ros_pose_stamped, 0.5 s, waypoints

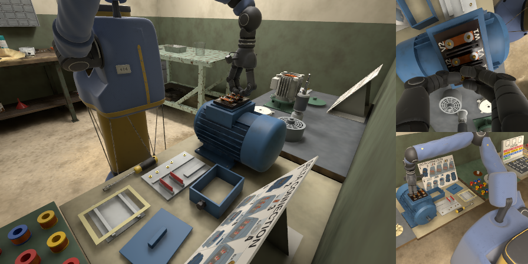R 687 211 266, 0 0 -100, -97 26 0, 0, tips 0 -13 159, 15 6 158, -15 12 161. Camera 1155 -418 534, -65 57 -51, 65 76 2
pose: {position: {x: 0.6871, y: 0.2107, z: 0.2661}, orientation: {x: -0.610, y: 0.793, z: -0.001, w: 0.001}}
gripper: {position: 0.0000}
thumb: {thumb_x: 0.0000, thumb_y: -0.0130, thumb_z: 0.1585}
index: {index_x: 0.0152, index_y: 0.0057, index_z: 0.1578}
middle: {middle_x: -0.0152, middle_y: 0.0120, middle_z: 0.1608}

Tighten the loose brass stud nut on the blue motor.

pose: {position: {x: 0.6807, y: 0.2171, z: 0.2651}, orientation: {x: -0.155, y: 0.988, z: 0.001, w: -0.002}}
thumb: {thumb_x: 0.0000, thumb_y: -0.0079, thumb_z: 0.1555}
index: {index_x: 0.0152, index_y: 0.0060, index_z: 0.1579}
middle: {middle_x: -0.0152, middle_y: 0.0055, middle_z: 0.1571}
